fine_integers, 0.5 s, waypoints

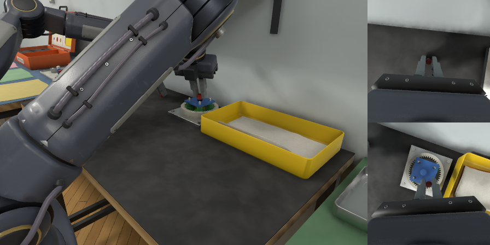R 619 -21 902, 36 12 -93, 35 -94 1, 14. L 678 222 839, 43 -2 -90, -5 -100 0, 14. Base. Camera 60 -515 1144, 64 65 -41, 71 -71 -1
61861,-2108,90217,-29772,-5380,-5867,1407,67767,22198,83858,30540,-708,6824,1399,0,0,0

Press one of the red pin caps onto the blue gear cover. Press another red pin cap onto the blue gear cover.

61880,-2186,89843,-29734,-5351,-5754,0,67784,22210,83833,30548,-715,6842,22,2,0,0
